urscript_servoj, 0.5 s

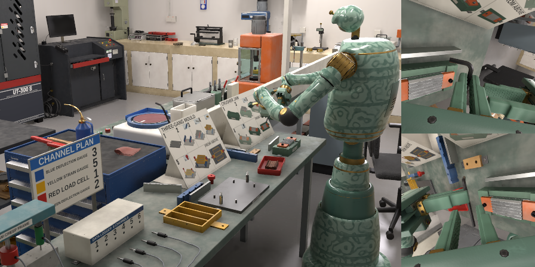R joints 53 38 -67 104 102 -64 -111, 422 -32 1006, 2 71 -71, -1 -71 -71, 26. L joints 40 23 -48 94 98 -83 -113, 441 3 981, -1 -70 -71, -1 -71 70, 6. Torso joints 436. Base. Camera -454 2411 1669, 47 -83 -29, -87 -49 -1
servoj([0.9209, 0.6618, -1.1760, 1.8123, 1.7794, -1.1168, -1.9341]) # right
rq_move(195) # right
servoj([0.6931, 0.4023, -0.8391, 1.6324, 1.7019, -1.4470, -1.9709]) # left
rq_move(240) # left
set_torso([0.436])
set_base([0.000, 0.000, 0.0000])

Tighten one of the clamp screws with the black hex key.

servoj([0.8633, 0.5790, -1.2119, 1.7748, 1.6396, -1.0521, -1.8999]) # right
servoj([0.6929, 0.4026, -0.8392, 1.6336, 1.7016, -1.4469, -1.9701]) # left
rq_move(255) # left
set_base([0.000, 0.000, 0.0001])
